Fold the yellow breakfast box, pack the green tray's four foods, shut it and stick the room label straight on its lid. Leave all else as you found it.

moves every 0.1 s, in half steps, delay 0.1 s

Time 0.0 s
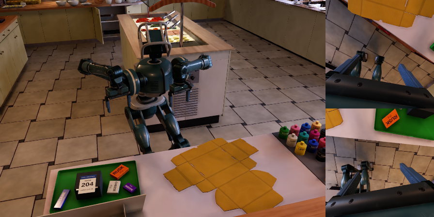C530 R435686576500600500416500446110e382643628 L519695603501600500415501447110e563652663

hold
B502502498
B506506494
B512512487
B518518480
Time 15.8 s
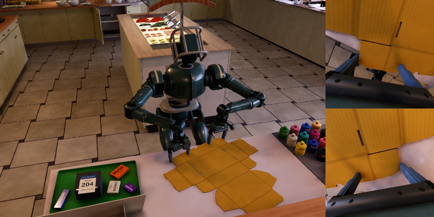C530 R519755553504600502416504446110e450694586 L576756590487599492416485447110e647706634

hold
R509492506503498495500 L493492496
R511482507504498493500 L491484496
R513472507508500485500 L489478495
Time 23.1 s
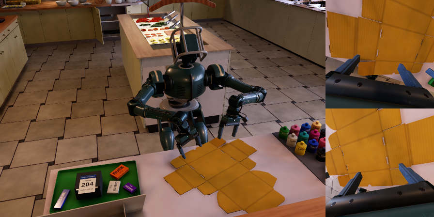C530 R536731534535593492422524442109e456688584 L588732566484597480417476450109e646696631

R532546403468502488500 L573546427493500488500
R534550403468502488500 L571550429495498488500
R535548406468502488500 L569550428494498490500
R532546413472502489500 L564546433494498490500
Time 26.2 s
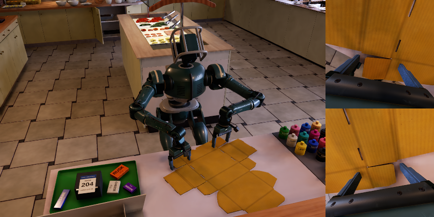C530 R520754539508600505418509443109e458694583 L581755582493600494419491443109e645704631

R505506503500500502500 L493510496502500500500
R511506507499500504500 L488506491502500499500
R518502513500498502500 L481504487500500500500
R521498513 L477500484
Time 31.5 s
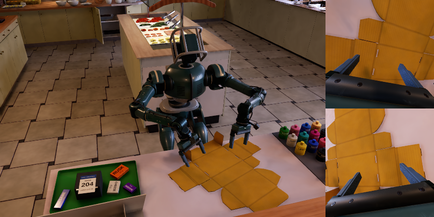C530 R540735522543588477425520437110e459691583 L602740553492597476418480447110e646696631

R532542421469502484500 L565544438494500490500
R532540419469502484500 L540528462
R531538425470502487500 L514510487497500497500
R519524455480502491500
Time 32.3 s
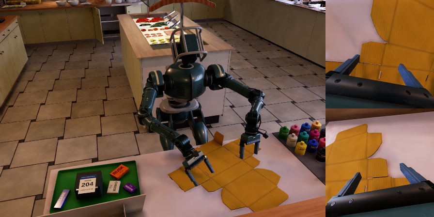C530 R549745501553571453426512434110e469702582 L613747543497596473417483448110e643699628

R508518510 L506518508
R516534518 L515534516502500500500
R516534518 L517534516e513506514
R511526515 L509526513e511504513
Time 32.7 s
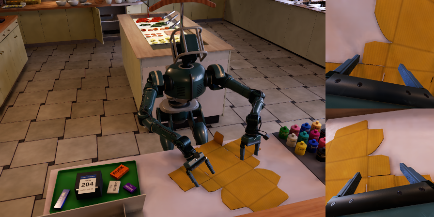C530 R551751504553571453425512434110e469705583 L615752546497596474417483447110e645701630

R498514518505502503500 L498512516
R486506523511504507500 L488506522502502500500
R481504526515504508500 L487506519503504503500
R482504524517506508500 L488504516503504503500
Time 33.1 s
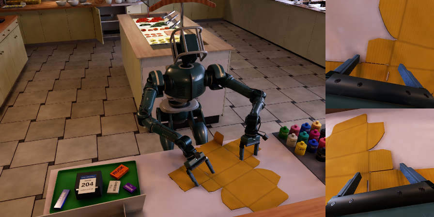C530 R550752508550574456424513436110e468705583 L615753549497596474416484449110e646701632

R479506526517508508500e490482498 L488504514503506503500
R475508533517510508500 L486504515503508503500
R472508538517512508500 L484504517503508503500
R471506544517512508500 L483504519503510503500
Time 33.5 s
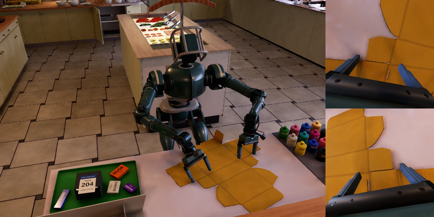C530 R546752514543581461420514441110e465701583 L612753552495597476413484453110e647701633

R468506548518514509500 L481504520503512505500
R465506551518514509500 L480504522503512505500
R464506555519514507500 L478504523503512503500
R463506557519516507500 L478504523503512503500
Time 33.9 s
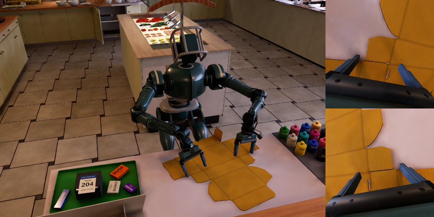C530 R540752524535588466415515450110e459699584 L609753555492597478410483461110e648702634

R466506555519516507500 L476504523503512503500
R466506555519516505500e471492509 L476504521503512503500
R468506554519514505500e473488508 L476504521505512503500
R469506550519514505500 L479504520505510503500
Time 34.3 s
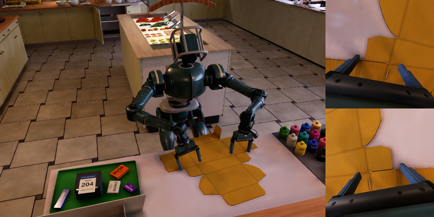C530 R533752535528592473409516461109e453698586 L605753560490598481406484470110e649702635

R473506545519512505500 L479504518503510503500
R475506541519512505500 L480504516503508505500
R479506534519510505500 L482504514503506505500
R485506527519508505500 L487504511503504503500
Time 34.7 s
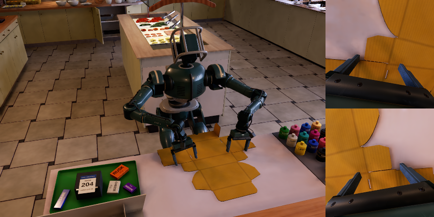C530 R527752544522596484406516471109e448696587 L601754564487598484404484477110e649703636

R489506520518506502500 L490504508503502503500
R493506513518504502500 L493504504503502505500
R496506507
L495504503
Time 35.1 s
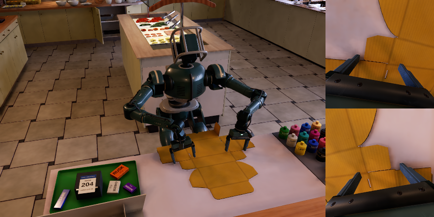C530 R526752547519598493405517474110e449696587 L600754565487598485404484479110e649703635

hold
hold
R508502494511502507500 L502502492513498499500
R517500481517502516500 L509500482522496495500
R523500456513500515500 L515500456518496492500
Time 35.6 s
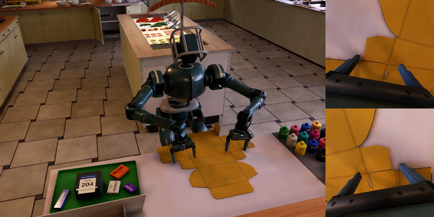C530 R527753546515599498404514476110e452696586 L600754564488599491403486478110e648702634

R522502446505500514500 L517502447511498490500
R516508461 L506506458504500493500
R512510486499500504500 L496512483501500496500
R512508501 L489510495
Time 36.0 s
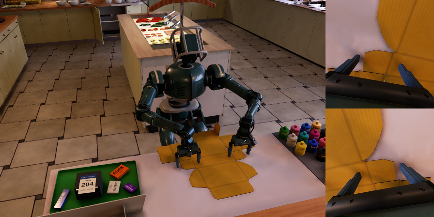C530 R531754537507600502403507476110e467695581 L602755555494600499403493476110e638701624

R516506504500500502500 L484506496500500498500
R517504504 L481506495
R519504505 L481504495
Le495494495
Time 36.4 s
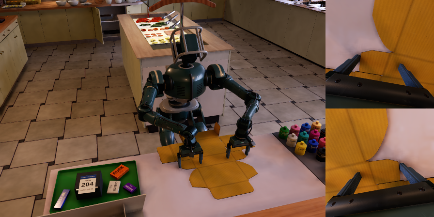C530 R534755538505600502403505476110e470696581 L600756554496600499403496475110e636701623

R508502502 L490502498
L490502498
hold
R508500502 L490500498
R510492502 L488494497499500506500
R510484502500500492500 L488484497498500510500
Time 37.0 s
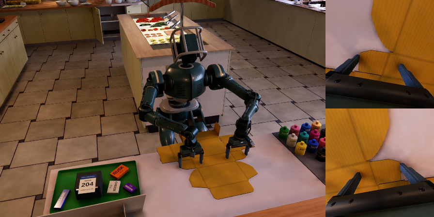C530 R534755538504600501403504476110e471696581 L600756554496600500403497475110e635700622

R514472503502500484500 L486472497494500517500
R515466506506498477500e477492503 L484466496492502523500
R519462507508498469500e470496505 L480462497491502529500
R521460505509500465500e468502506 L479458495490500534500
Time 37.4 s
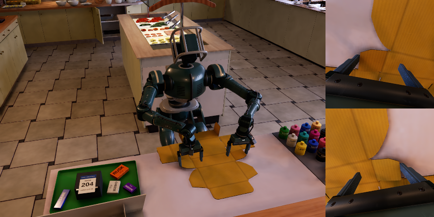C530 R534749538514599503404514477110e466694582 L599750554486599497404486475110e639699625

R527462507509498465500e474504506 L473460493491500535500
R531468508508498467486e480508505 L468468494492502533486
R533478510506498477500e491508504 L466478494494502523500
R533490510 L466492494
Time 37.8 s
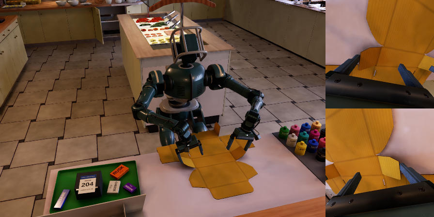C530 R535741538531595507408531478109e461694582 L598742554470595492408469476107e642699627

R533506510 L468506494
R525514506503498488500
hold
hold
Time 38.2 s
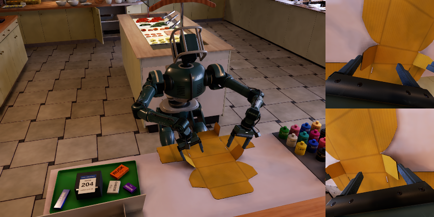C530 R537738539532594507408533478098e462693582 L596739553468595492408467476098e641698627

hold
hold
R529508507507498481484 L473508493495502519484
R537500509506498475470 L463498491494502525470
R547506511504498483500 L451504488496502517500
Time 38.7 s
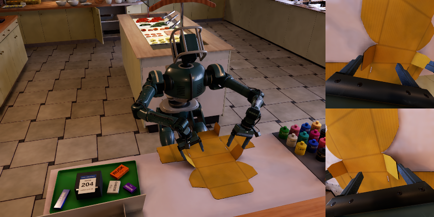C530 R538736539536593508409537479093e462693582 L595737553465593491410463477089e642698627

R551518512504498493500 L449518488500502508500
R541528510 L464528489501500504500
L485530494501500504500
hold
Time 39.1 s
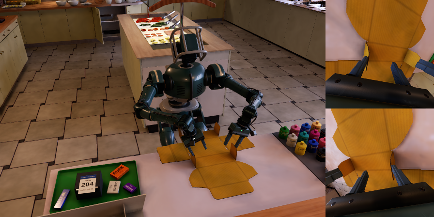C530 R545733541538592509411539478066e466692581 L588734551462592490411461478066e639698624

hold
R500534500502500499500
R502536500502500499490 L497532497501500502490
R516538504 L485534494
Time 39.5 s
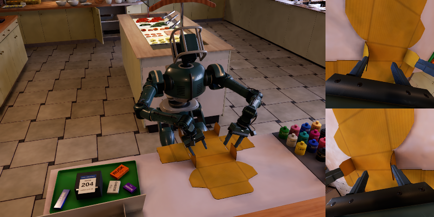C530 R546733541539592509411540478065e466693581 L588734551462592490411460478066e638698624

R529538507502500499492 L471538491501500502485
R532544506 L467542490
R534524506 L467526490
R529524509498500501500 L470522495499500498500
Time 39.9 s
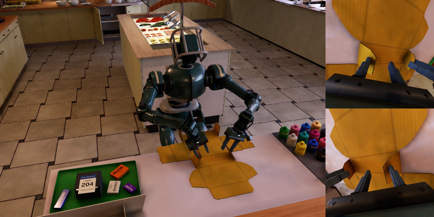C530 R551740542539592510411540479051e469695581 L582741550461592491411460477050e636701622

R525530506499500506500 L475530494501500494500
R518532502499500506500 L481534493
R512532503 L488534497
R510532502 L492532498
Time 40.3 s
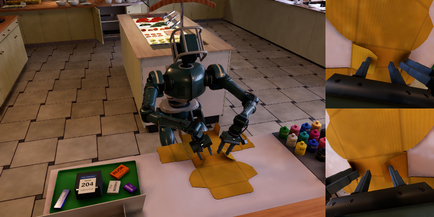C530 R556745543536593509410537478050e474697581 L577747548463593491410462477050e631703620

R508530502 L494530499
R504520501 L496520499
R498502500 L502502500500500498500
R483472496499500504500e488476497 L517470504501500496500e512476501
